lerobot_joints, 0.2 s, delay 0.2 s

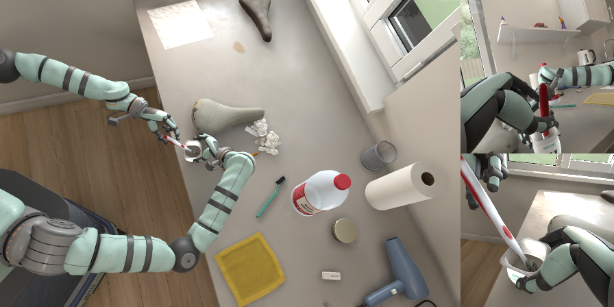R joints 38 66 0 78 142 -99 14, 546 -373 42, -33 55 -77, 86 52 0, 54, tips 13 7 104, 18 73 105, 3 73 105. L joints 111 13 -91 63 -140 -23 -83, 513 -303 130, -33 -74 -58, -43 67 -60, 19, tips 14 -17 104, 13 -62 105, 5 -36 60. Torso joints 94. Camera 226 -503 975, 37 3 -93, 44 -88 15
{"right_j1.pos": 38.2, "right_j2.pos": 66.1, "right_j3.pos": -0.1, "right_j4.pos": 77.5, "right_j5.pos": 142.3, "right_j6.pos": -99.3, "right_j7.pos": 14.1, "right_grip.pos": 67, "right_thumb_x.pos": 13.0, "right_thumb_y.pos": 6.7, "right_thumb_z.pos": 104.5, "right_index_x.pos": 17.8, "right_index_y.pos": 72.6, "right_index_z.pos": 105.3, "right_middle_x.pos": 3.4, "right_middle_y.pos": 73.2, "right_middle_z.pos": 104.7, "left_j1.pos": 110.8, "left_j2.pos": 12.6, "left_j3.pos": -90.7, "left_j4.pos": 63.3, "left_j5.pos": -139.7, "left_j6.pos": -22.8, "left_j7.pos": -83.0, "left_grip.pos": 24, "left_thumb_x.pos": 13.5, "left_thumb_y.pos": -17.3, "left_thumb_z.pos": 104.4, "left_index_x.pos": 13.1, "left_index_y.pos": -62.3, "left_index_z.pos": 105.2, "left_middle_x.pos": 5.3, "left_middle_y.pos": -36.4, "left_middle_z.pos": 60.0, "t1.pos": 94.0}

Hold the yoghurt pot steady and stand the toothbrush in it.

{"right_j1.pos": 38.2, "right_j2.pos": 66.0, "right_j3.pos": -0.1, "right_j4.pos": 77.5, "right_j5.pos": 142.3, "right_j6.pos": -99.3, "right_j7.pos": 14.1, "right_grip.pos": 48, "right_thumb_x.pos": 12.1, "right_thumb_y.pos": 11.8, "right_thumb_z.pos": 104.5, "right_index_x.pos": 17.7, "right_index_y.pos": 68.4, "right_index_z.pos": 105.4, "right_middle_x.pos": 3.4, "right_middle_y.pos": 72.7, "right_middle_z.pos": 104.6, "left_j1.pos": 110.8, "left_j2.pos": 12.5, "left_j3.pos": -90.8, "left_j4.pos": 63.3, "left_j5.pos": -139.7, "left_j6.pos": -22.8, "left_j7.pos": -83.0, "left_grip.pos": 26, "left_thumb_x.pos": 13.0, "left_thumb_y.pos": -16.1, "left_thumb_z.pos": 104.3, "left_index_x.pos": 13.5, "left_index_y.pos": -61.7, "left_index_z.pos": 105.3, "left_middle_x.pos": 5.3, "left_middle_y.pos": -36.5, "left_middle_z.pos": 61.4, "t1.pos": 94.0}
